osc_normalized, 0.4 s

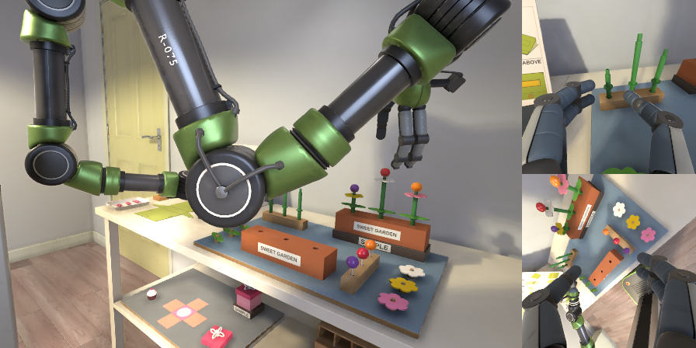R 470 -416 1086, 38 28 -88, -56 -69 -46, 79, tips 0 -49 146, 12 47 147, -12 47 147. L 593 79 876, 98 0 -19, -3 -99 -13, 40, tips 0 30 146, 12 -28 147, -12 -28 147. Camera -75 -640 1114, 68 71 -16, 72 -69 3

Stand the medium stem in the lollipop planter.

[0.238, -0.232, -0.416, -0.259, 0.274, -0.007, -0.26, 0.000, 0.000, 0.000, 0.000, 0.000, 0.000, 0.000, 0.000, 0.000, 0.188, -0.463, -0.057, -0.131, -0.200, -0.024, 0.36, 0.000, 0.000, 0.000, 0.000, 0.000, 0.000, 0.000, 0.000, 0.000]
